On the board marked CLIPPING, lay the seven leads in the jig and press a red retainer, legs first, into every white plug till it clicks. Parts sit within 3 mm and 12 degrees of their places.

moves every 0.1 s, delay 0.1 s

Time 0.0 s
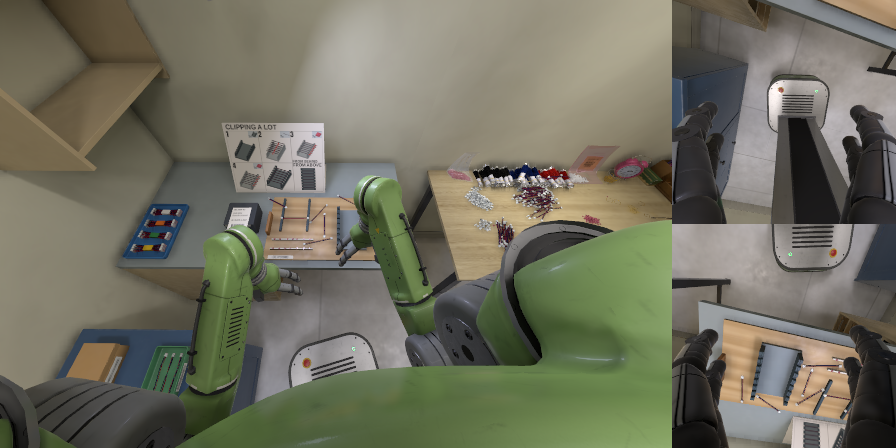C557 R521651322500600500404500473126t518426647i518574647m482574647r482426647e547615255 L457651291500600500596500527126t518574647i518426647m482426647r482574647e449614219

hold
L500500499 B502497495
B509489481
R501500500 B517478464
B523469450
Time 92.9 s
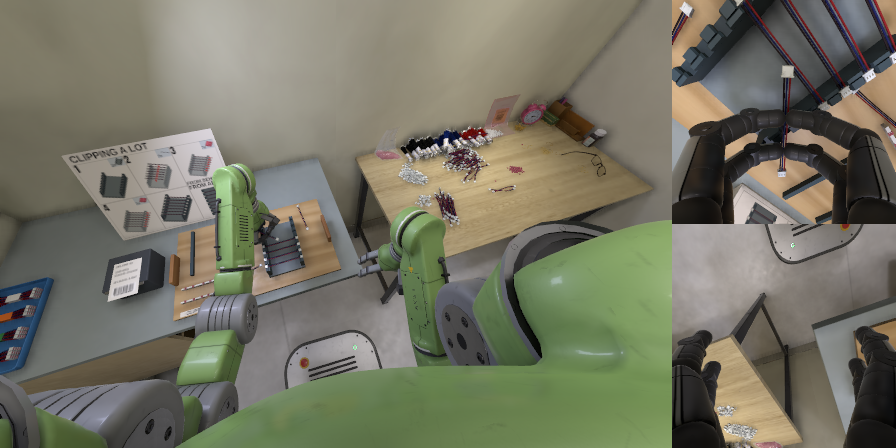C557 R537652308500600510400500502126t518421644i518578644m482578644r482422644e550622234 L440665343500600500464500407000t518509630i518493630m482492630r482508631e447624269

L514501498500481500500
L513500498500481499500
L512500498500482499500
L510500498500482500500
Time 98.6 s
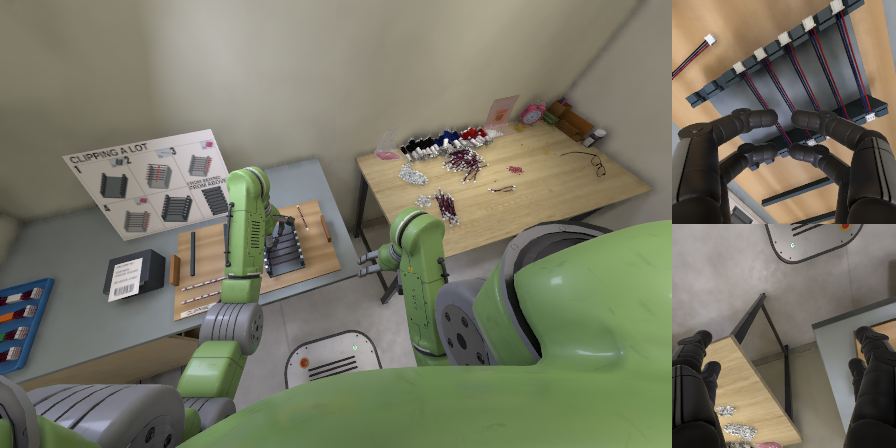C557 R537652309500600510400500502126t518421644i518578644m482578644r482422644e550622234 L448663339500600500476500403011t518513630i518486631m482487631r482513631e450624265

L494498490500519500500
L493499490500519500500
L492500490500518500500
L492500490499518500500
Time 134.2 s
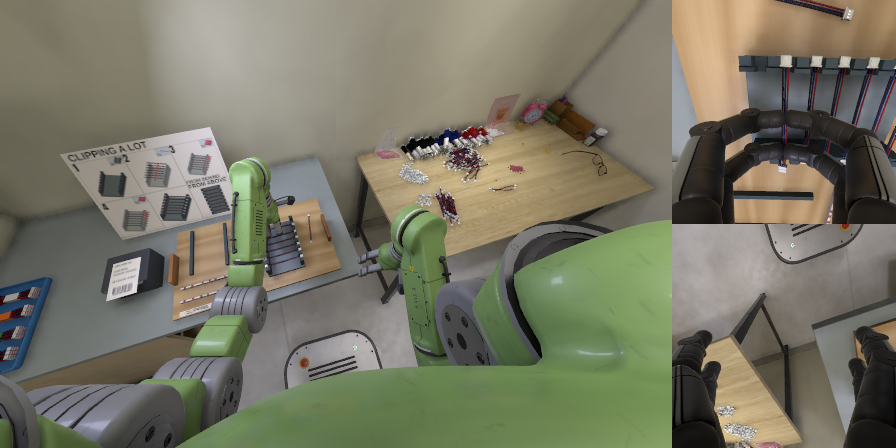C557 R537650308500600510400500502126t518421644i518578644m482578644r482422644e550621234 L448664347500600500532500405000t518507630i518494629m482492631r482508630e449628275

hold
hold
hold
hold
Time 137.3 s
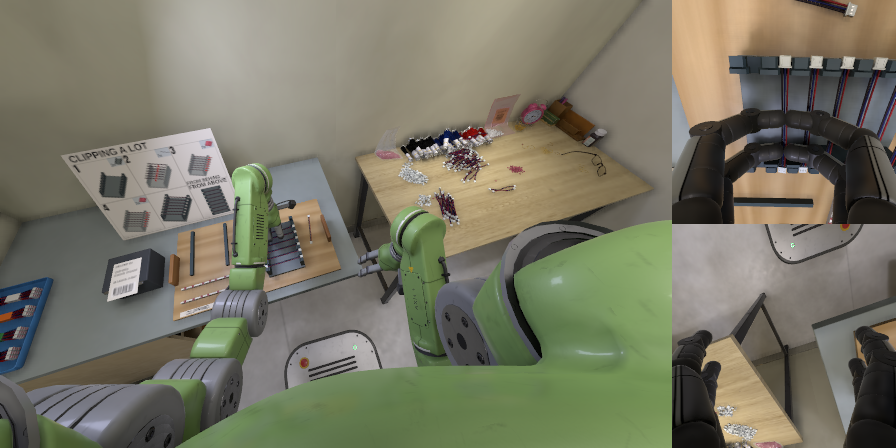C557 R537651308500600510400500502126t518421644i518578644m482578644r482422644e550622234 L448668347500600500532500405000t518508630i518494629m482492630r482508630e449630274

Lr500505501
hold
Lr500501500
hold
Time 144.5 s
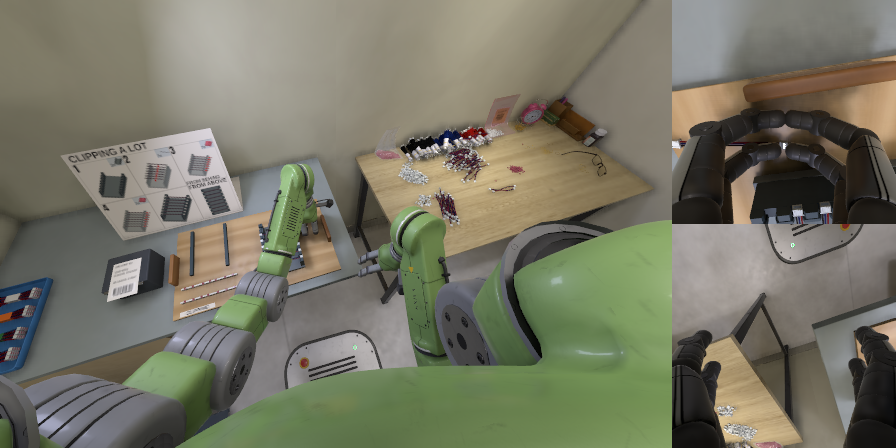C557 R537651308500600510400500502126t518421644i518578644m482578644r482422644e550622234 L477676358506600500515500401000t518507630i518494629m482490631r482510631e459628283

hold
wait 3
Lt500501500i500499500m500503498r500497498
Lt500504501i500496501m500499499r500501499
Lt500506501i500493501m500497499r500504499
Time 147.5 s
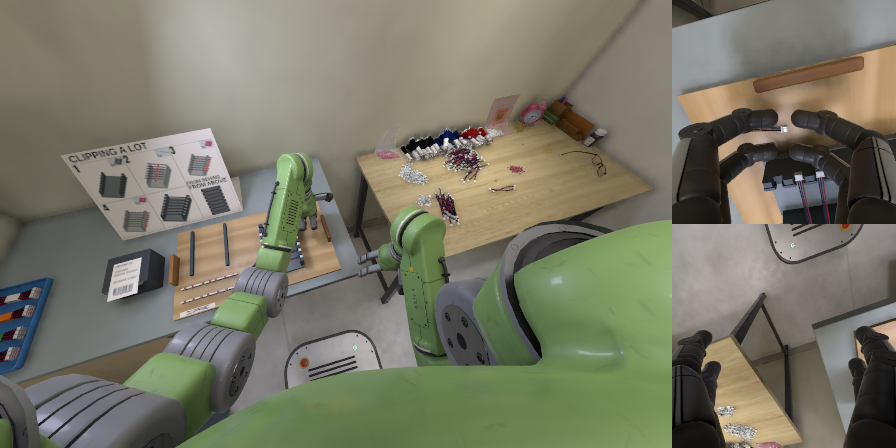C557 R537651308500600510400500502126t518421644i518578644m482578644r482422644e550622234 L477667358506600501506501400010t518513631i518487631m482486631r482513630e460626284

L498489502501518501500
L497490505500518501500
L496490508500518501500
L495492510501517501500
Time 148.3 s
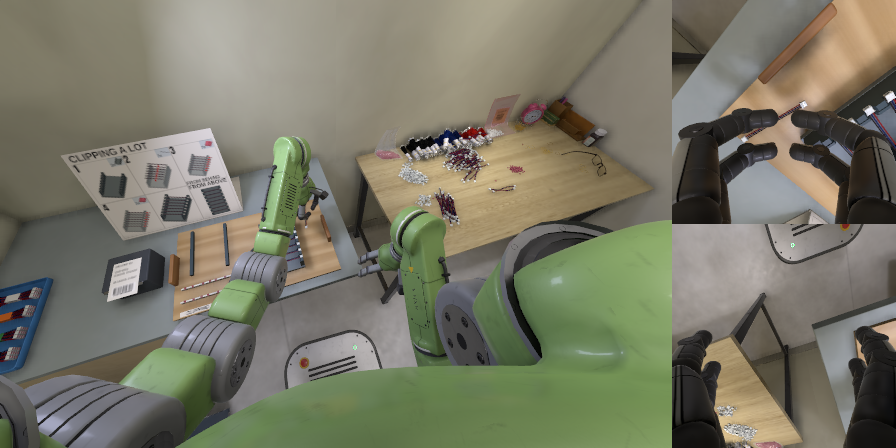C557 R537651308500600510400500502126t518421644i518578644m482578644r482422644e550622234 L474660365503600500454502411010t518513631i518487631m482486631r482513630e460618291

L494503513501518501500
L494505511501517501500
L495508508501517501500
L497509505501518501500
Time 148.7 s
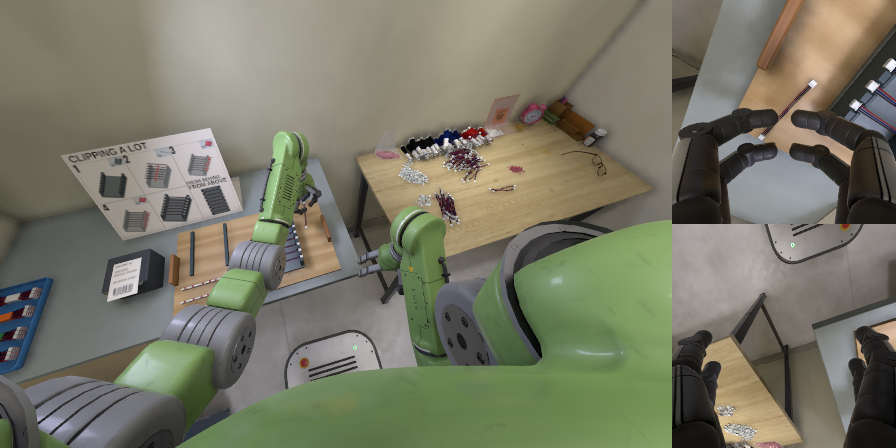C557 R537651308500600510400500502126t518421644i518578644m482578644r482422644e550622233 L471662371502600500432502427010t518513631i518487631m482486631r482513630e459614296

L498509503501518500500
L499509501501517500500
L500509500501518501500
L500508499500518501500
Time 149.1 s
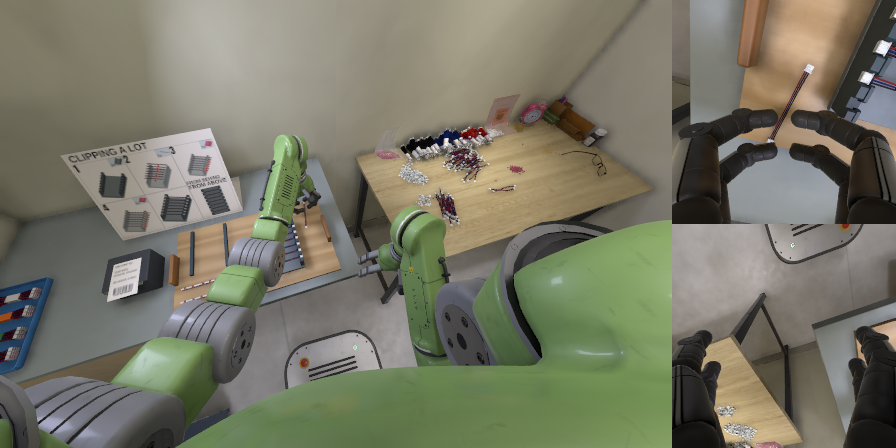C557 R537651308500600510400500502126t518421644i518578644m482578644r482422644e550622233 L470666373502600500415502448010t518513631i518487631m482486631r482513630e459614297

L500506499500518501500
L499505499501517500500
L499505499501516500500
L499504499500513501500
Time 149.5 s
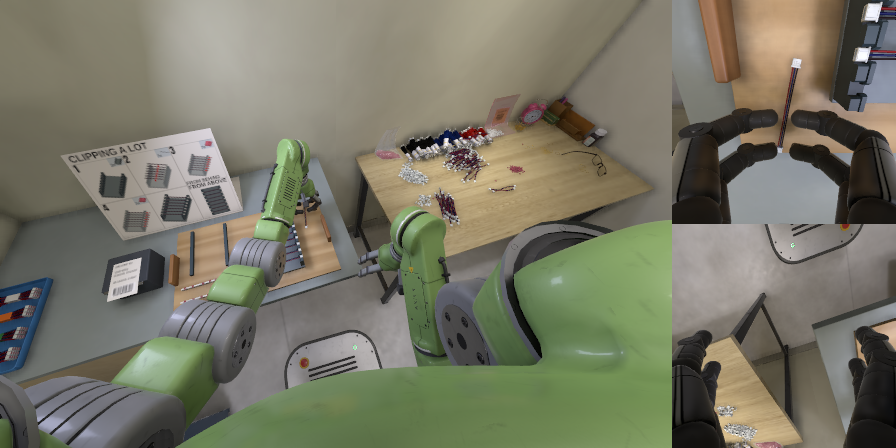C557 R537651308500600510400500502126t518421644i518578644m482578644r482422644e550622233 L470669373501600500404501473010t518513631i518487631m482486631r482513630e459614296

L500503499500509501500
hold
hold
hold
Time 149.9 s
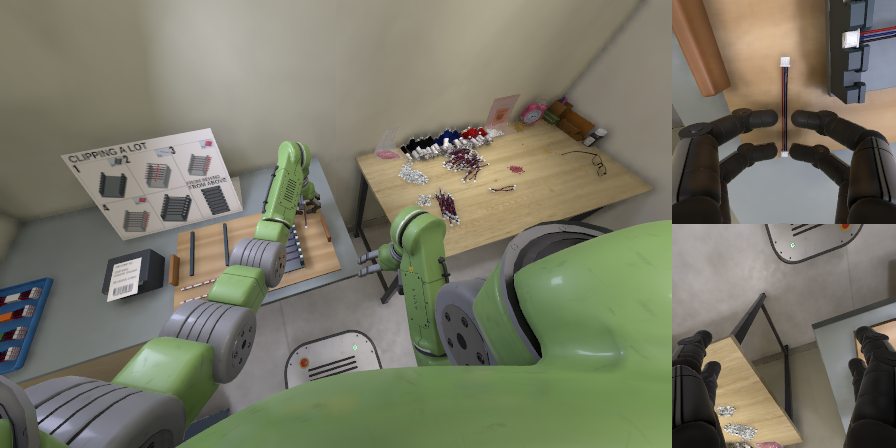C557 R537651308500600510400500502126t518421644i518578644m482578644r482422644e550622233 L470671373500600500401500487010t518513631i518487631m482486631r482513630e459614296

hold
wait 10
L499505499500499500500
L499512499500498500500
L499515499500498500500
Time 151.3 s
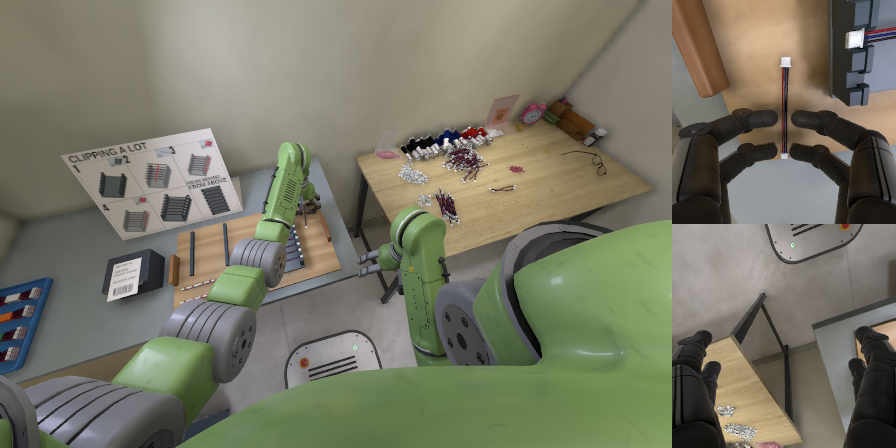C557 R537651308500600510400500502126t518421644i518578644m482578644r482422644e550622234 L470673373500600500401500485010t518513631i518487631m482486631r482513630e459614297

L499514499
L499508499
hold
hold
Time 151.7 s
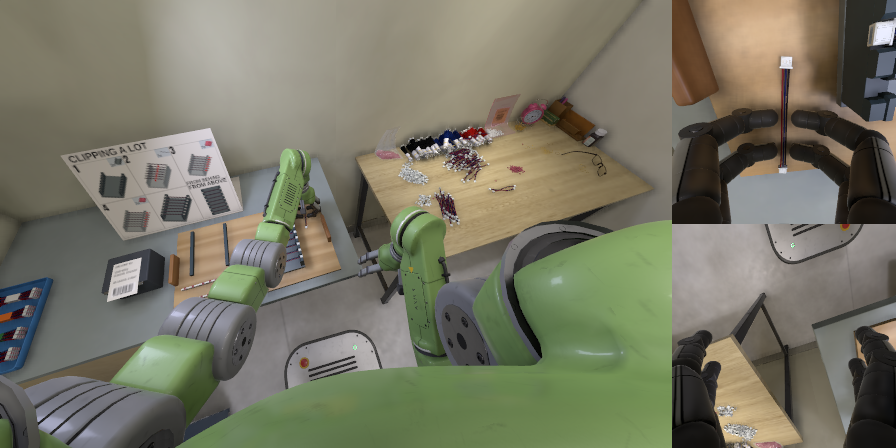C557 R537651308500600510400500502126t518421644i518578644m482578644r482422644e550622233 L470678373500600500401500484010t518513631i518487631m482486631r482513630e459615297

hold
hold
Lt500496500i500503500m500503500r500497500
Lt500494500i500505500m500505500r500495500
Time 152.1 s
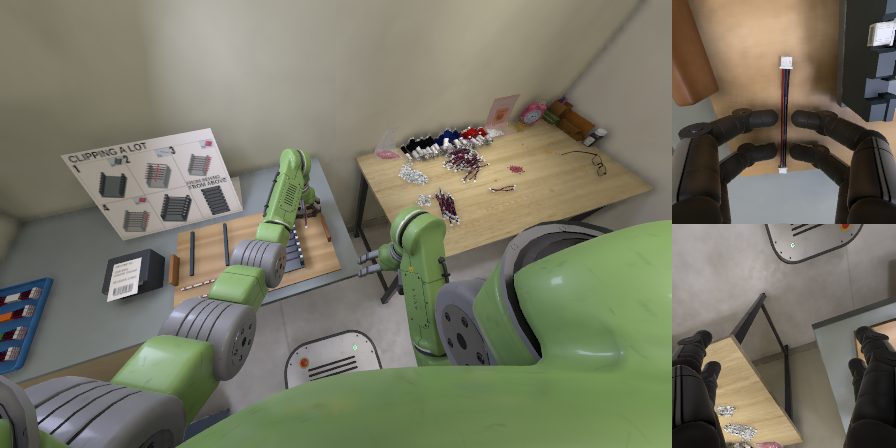C557 R537651308500600510400500502126t518421644i518578644m482578644r482422644e550622234 L470678373500600500401500484010t518513631i518487631m482486631r482513630e459615296

Lm500505500
Lt500496500i500505500m500505500r500495500
L500498499t500496500i500505500m500505500r500495500
L500495499t500501500i500501500m500502500r500498500
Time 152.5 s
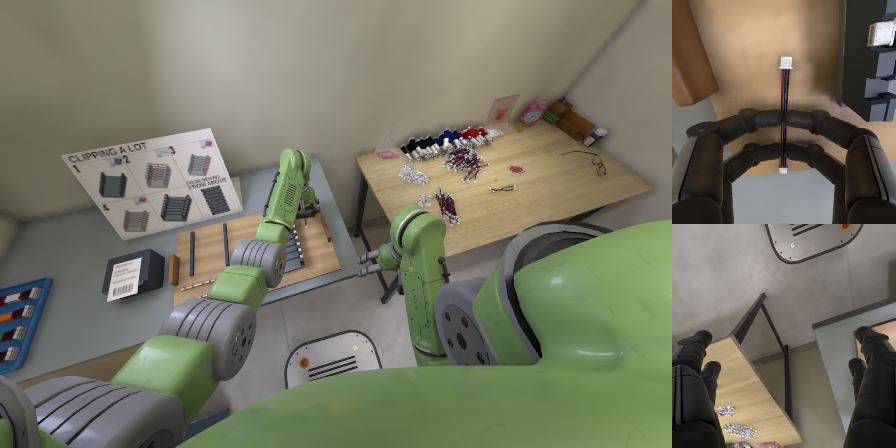C557 R537651308500600510400500502126t518421644i518578644m482578644r482422644e550622234 L470678373500600500401500484000t518507631i518492631m482492631r482508631e459615296

L499492499t500499498i500504497m500503498r500497498
L499490499t500498497i500506496m500505496r500495496
L499489499500503500500i500505496
L500488499500507500500
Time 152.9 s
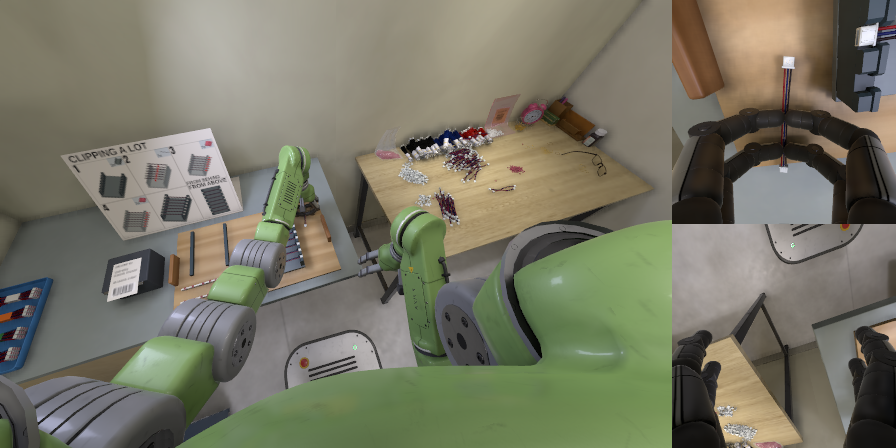C557 R537651308500600510400500502126t518421644i518578644m482578644r482422644e550622234 L470674373500600500401500485000t518508631i518493631m482492631r482508631e459615296

L500485499500512500500i500504498
L499483498500516500500
L497482497500518500500
L495481494500519500500
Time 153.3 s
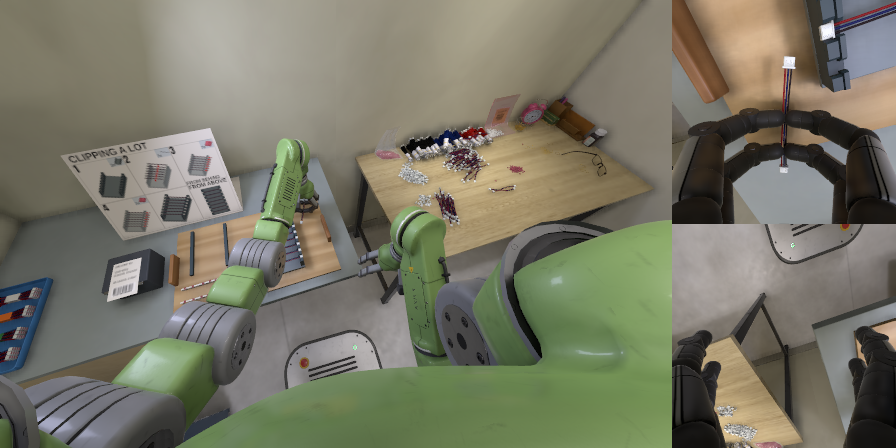C557 R537651308500600510400500502126t518421644i518578644m482578644r482422644e550622233 L469668373500600501400500504000t518508631i518493630m482492631r482508631e459613296

L491484490500519500500
L487489487499519500500
L485494485499520500500
L484497485500519500500
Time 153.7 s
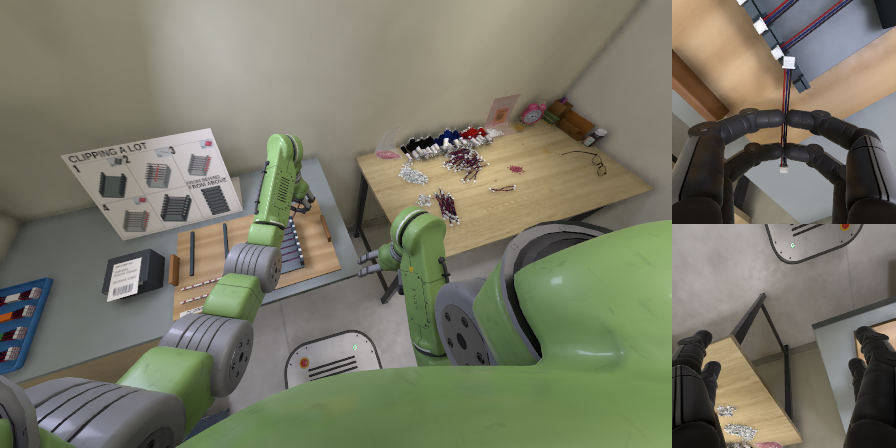C557 R537651308500600510400500502126t518421644i518578644m482578644r482422644e550622234 L465662369500600501405500533000t518508631i518493630m482492631r482508631e457614294

L483499484499519500500
L483500484499519501500
L484500485500519501500
L485500485500519500500
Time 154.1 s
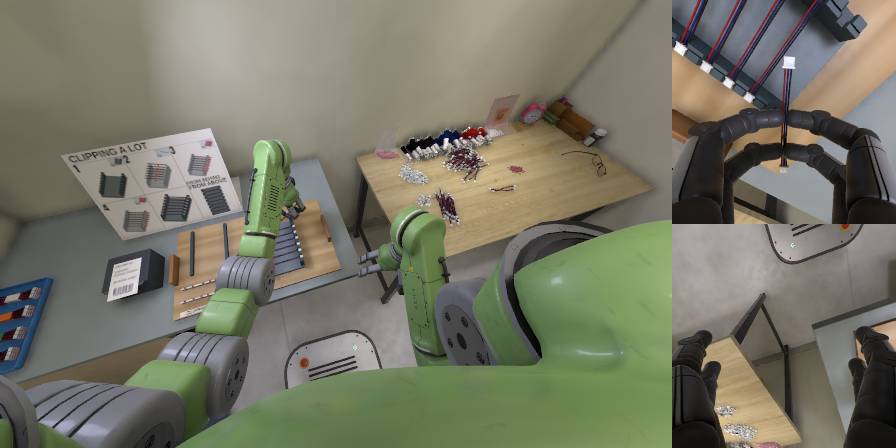C557 R537651308500600510400500502126t518421644i518578644m482578644r482422644e550622234 L458662362500600501419499558000t518508631i518493630m482492631r482508631e454617288

L486500486499519500500
L487500488499519500500
L489501489500519500500
L490502490500519501500
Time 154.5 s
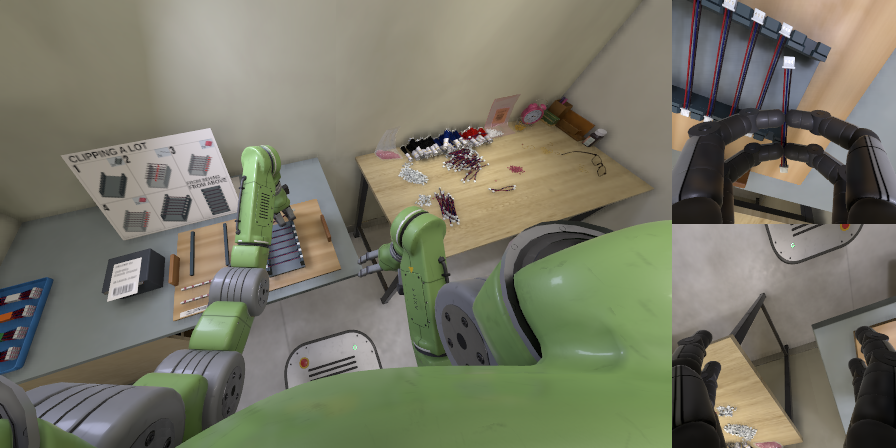C557 R537651308500600510400500502126t518421644i518578644m482578644r482422644e550622234 L453662357500600501439500579000t518508631i518493630m482492631r482508631e451618282

L493503492500519501500
L495504494499518500500
L497505496499513500500
L498505498500508500500
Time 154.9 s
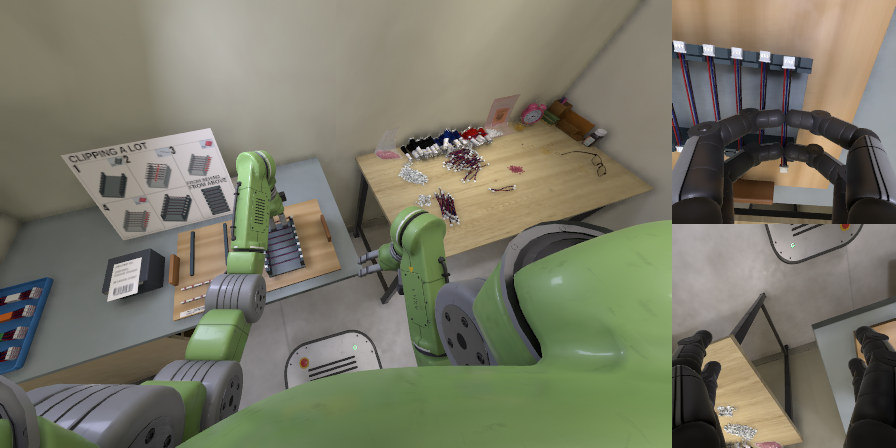C557 R537651308500600510400500502126t518421644i518578644m482578644r482422644e550622234 L450664354500600500463500593000t518508631i518493630m482492631r482508631e450619279

L499503499500504500500
hold
hold
hold
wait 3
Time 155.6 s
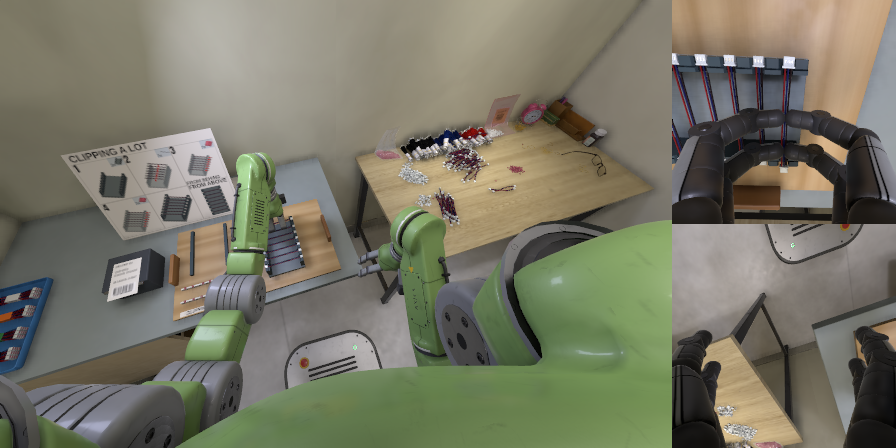C557 R537651308500600510400500502126t518421644i518578644m482578644r482422644e550622234 L449665354500600500467500595000t518508631i518493630m482492631r482508631e450619279

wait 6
L500499499501501500500
L500500499
L500502498500499500500
L500503498
L500504499
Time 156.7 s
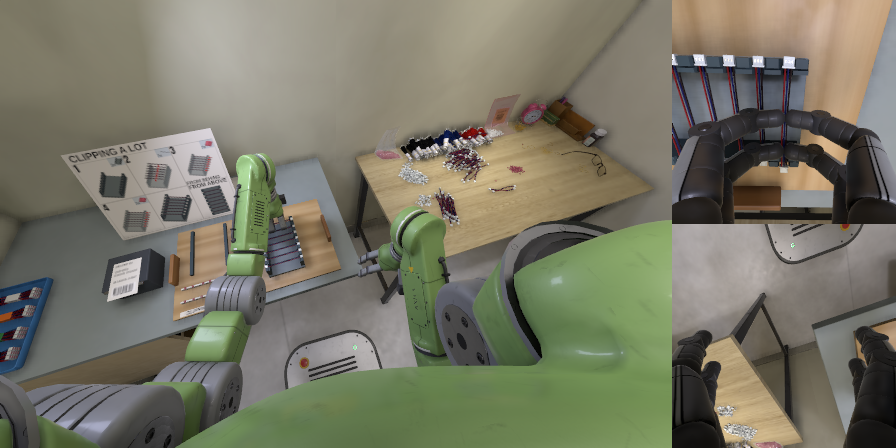C557 R537651308500600510400500502126t518421644i518578644m482578644r482422644e550622234 L449665354500600500467500595000t518508631i518493630m482492631r482508631e450620278

L500504499
L500503499i500503499r500494496
L500502499
L500501499
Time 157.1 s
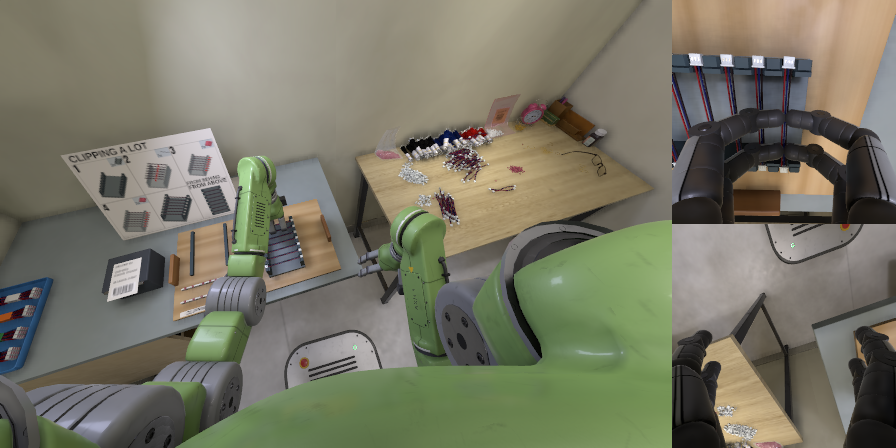C557 R537651308500600510400500502126t518421644i518578644m482578644r482422644e550622234 L449667354500600500467500594000t518508631i518493630m482492631r482508631e450621278

hold
hold
hold
hold
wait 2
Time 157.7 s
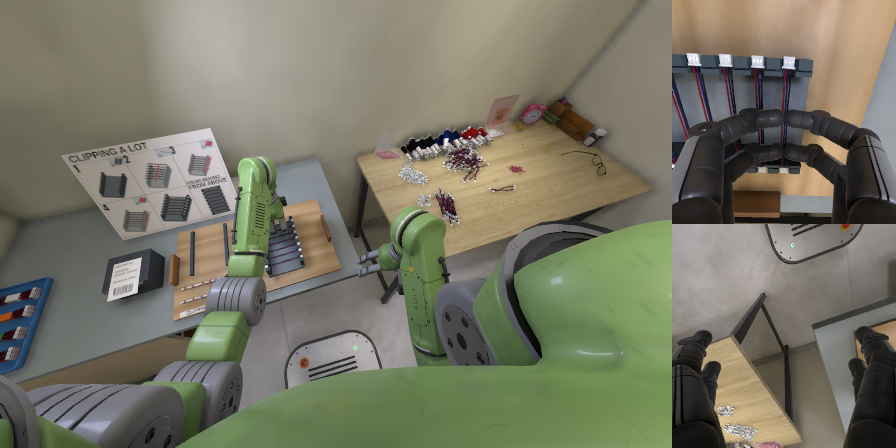C557 R537651308500600510400500502126t518421644i518578644m482578644r482422644e550622234 L450667354500600500467500594000t518508630i518492631m482492631r482508630e450621278

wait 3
Lt500499499i500502499m500503499r500497498
L500500499t500499500i500501500m500501500r500499500
Lt500501500i500499500m500499500r500501500
Lt500502500i500498500m500498500r500502500
Lt500503500i500497500m500497500r500503500
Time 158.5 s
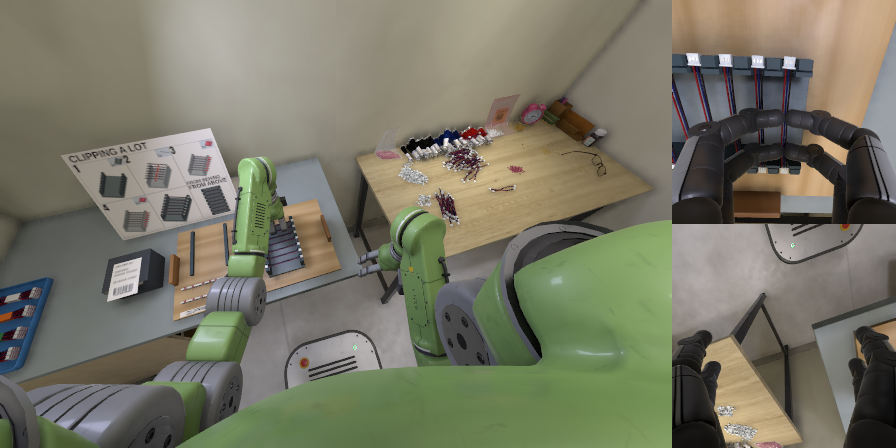C557 R537651308500600510400500502126t518421644i518578644m482578644r482422644e550622234 L450668354500600500467500594000t518508631i518492631m482492631r482508631e450621278

Lt500504500i500495500m500495500r500504500
Lt500504500r500504500
Li500497500
L500498499
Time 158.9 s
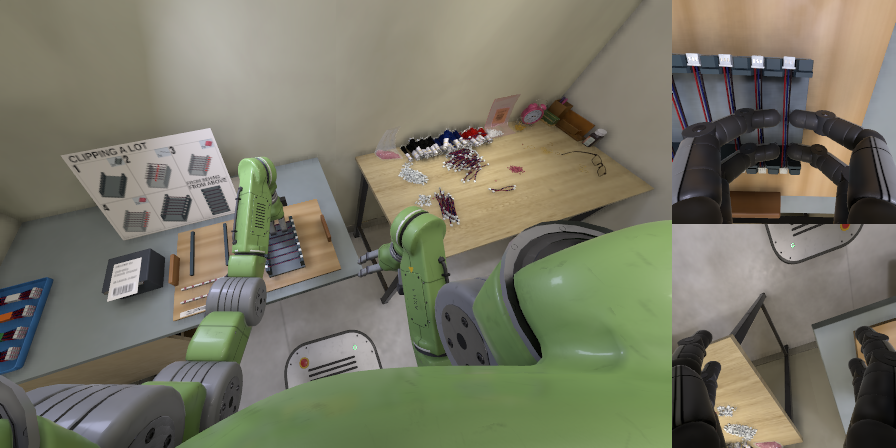C557 R537651308500600510400500502126t518421644i518578644m482578644r482422644e550622234 L450668354500600500467500594008t518512631i518488631m482488631r482512631e450621278

L500495499
L500493499
L500493499
L500493499
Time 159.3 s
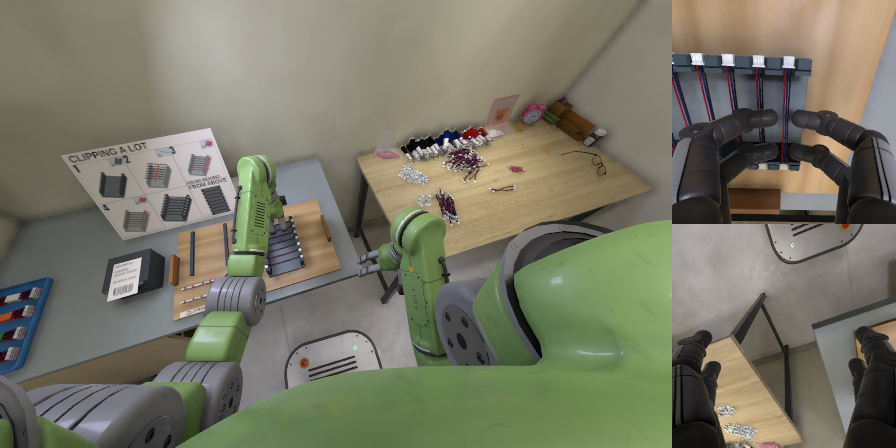C557 R537651308500600510400500502126t518421644i518578644m482578644r482422644e550622234 L450666354500600500467500594011t518514631i518487631m482487631r482514631e450620278

L500494499
hold
hold
hold
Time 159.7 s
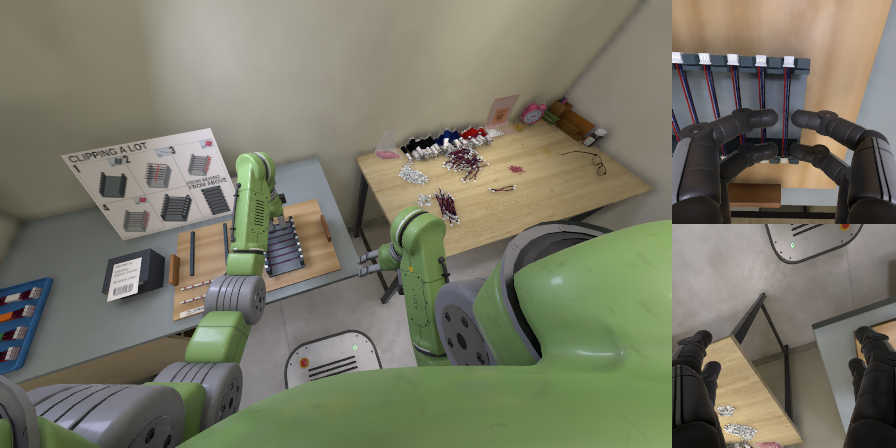C557 R537651308500600510400500502126t518421644i518578644m482578644r482422644e550622234 L450664354500600500467500594011t518514631i518487631m482487631r482514631e450619278

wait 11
L500493499t500499500i500501500m500501500r500499500
L500487499
L500485499
L500487499
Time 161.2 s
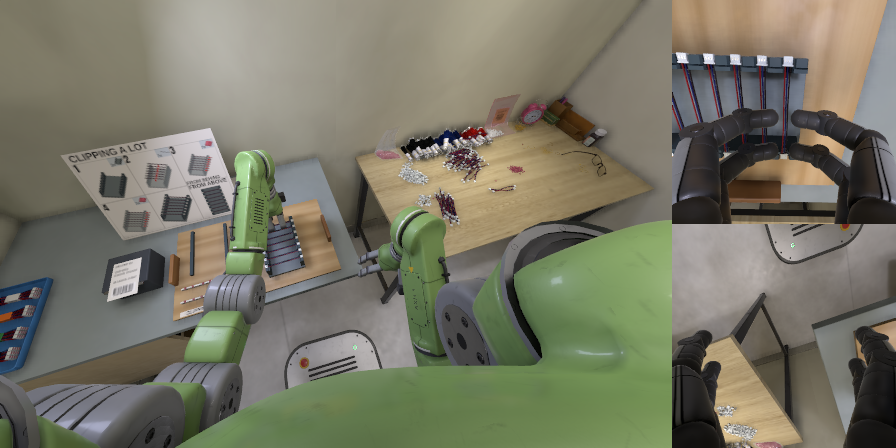C557 R537651308500600510400500502126t518421644i518578644m482578644r482422644e550622234 L450661354500600500467500594010t518513631i518487631m482487631r482513631e450618279

L500491499
hold
hold
hold
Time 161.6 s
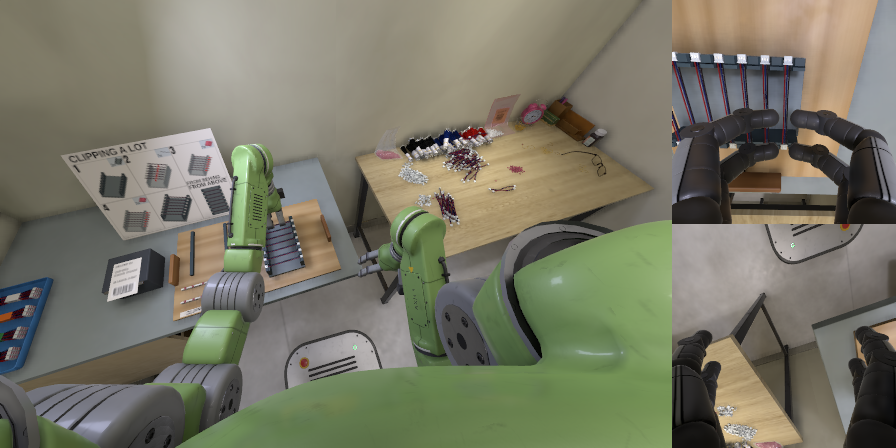C557 R537651308500600510400500502126t518421644i518578644m482578644r482422644e550622234 L450658354500600500467500594009t518513631i518488631m482488631r482513631e450616279

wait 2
L500500500
L501500501 B500501500
L504499502 B499503501
L507499503500501500500 B497506502
L509499504 B496508503
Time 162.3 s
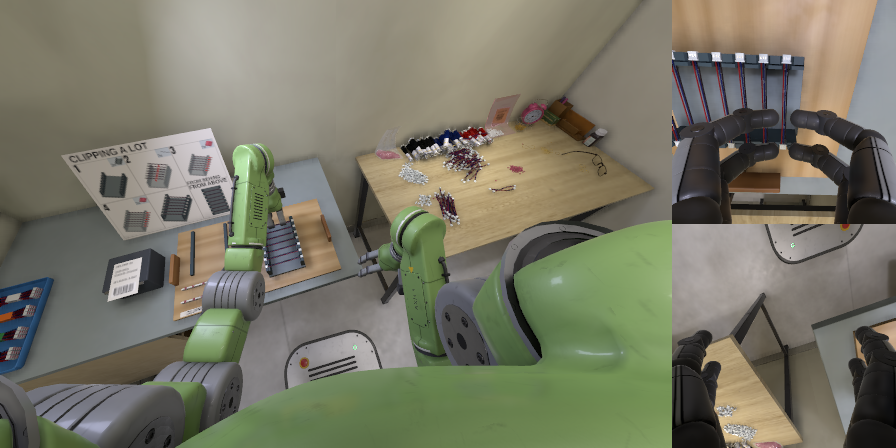C557 R537651308500600510400500502126t518421644i518578644m482578644r482422644e550622233 L450658354500600500467500594009t518513631i518488631m482488631r482513631e450616280

L511499505 B496509504
L512499507 B496511505
L515500510500501500500 B495513505
L516500510 B494513505
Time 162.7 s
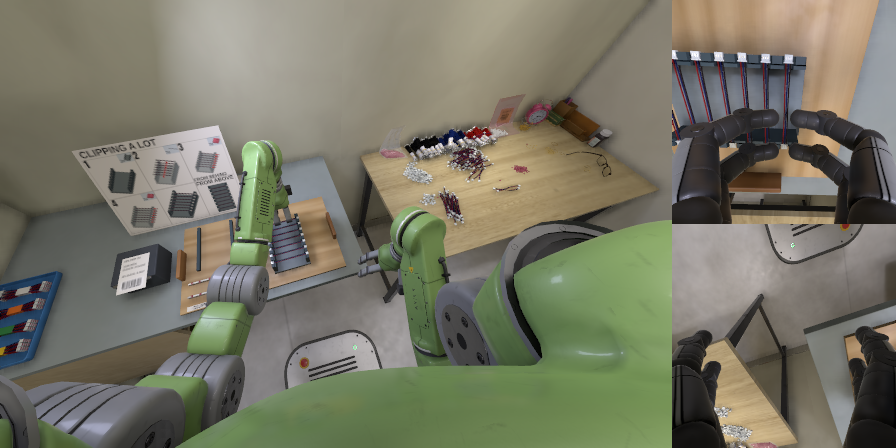C557 R537651308500600510400500502126t518421644i518578644m482578644r482422644e550622234 L455658357500600500468500595009t518513631i518488631m482488631r482513631e452615283

L516499509501501500500 B494513505
L517498509501502500500 B494514506
L518498510 B494515506
L516499509501501499500 B494514505
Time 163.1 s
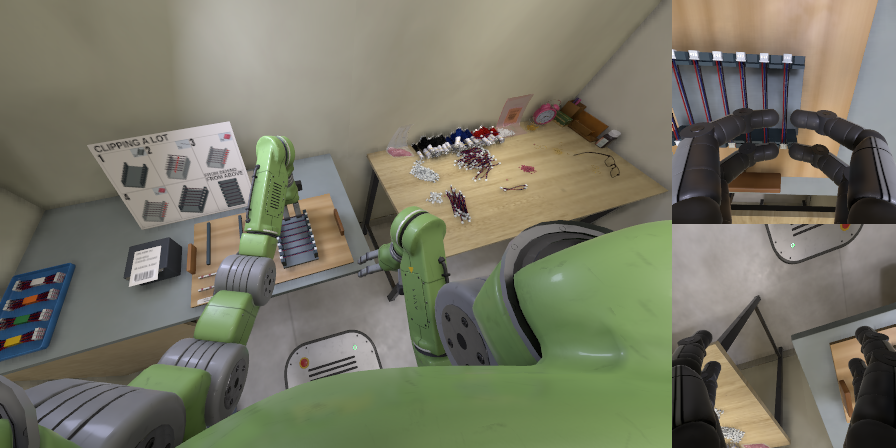C557 R537651308500600510400500502126t518421644i518578644m482578644r482422644e550622234 L463658362499600500470500595009t518513631i518488631m482488631r482513631e455613287

L515500508 B494513505
L514499508500501500500 B495511505
L514499507500501500500 B496510504
L511499506 B496509503
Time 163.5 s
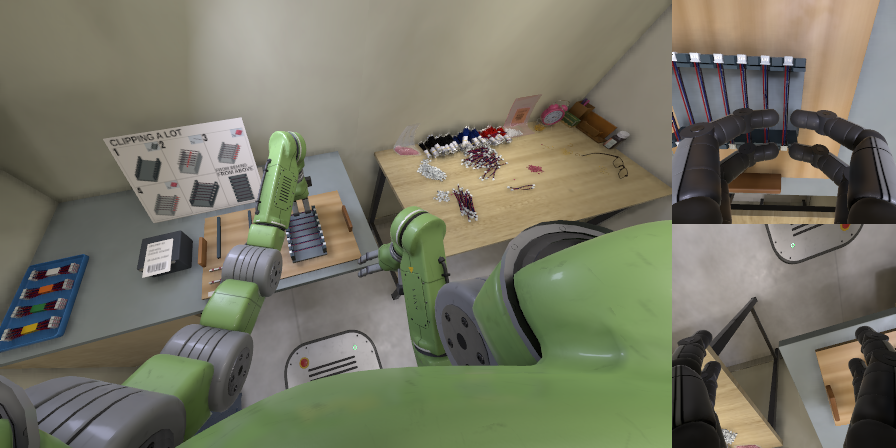C557 R537651308500600510400500502126t518421644i518578644m482578644r482422644e550622234 L470658367500600500471500596009t518513631i518488631m482488631r482513631e459611292

L508499504 B497507503
L505499502501501500500 B498504502
L503499501 B499502501
hold
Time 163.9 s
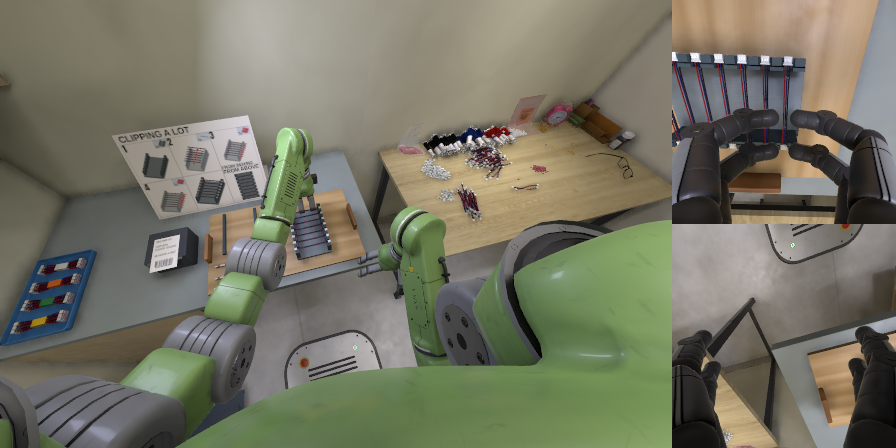C557 R537651308500600510400500502126t518421644i518578644m482578644r482422644e550622234 L473658369500600500472500596009t518513631i518488631m482488631r482513631e461609294

hold
hold
hold
hold
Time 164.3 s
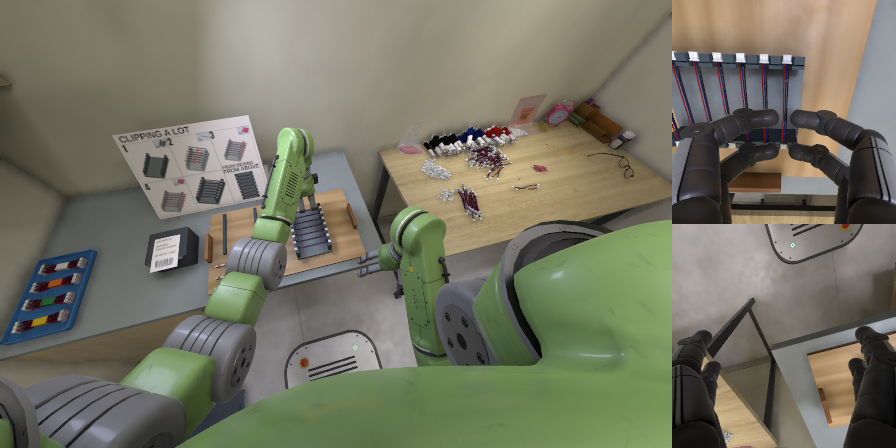C557 R537651308500600510400500502126t518421644i518578644m482578644r482422644e550622233 L473658369500600500472500596009t518513631i518488631m482488631r482513631e461609294

hold
L495502494
L489504488
L480503480
